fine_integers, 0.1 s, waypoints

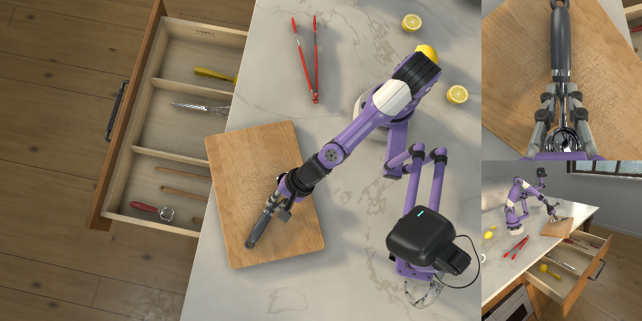R 244 314 215, 32 35 -88, 93 -28 23, 12. Camera 296 452 1161, 6 -24 -97, -98 -21 -1
24433,31403,21455,-23421,-18349,-7363,1217

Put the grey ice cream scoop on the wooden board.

24422,31413,20855,-23419,-18323,-7390,36
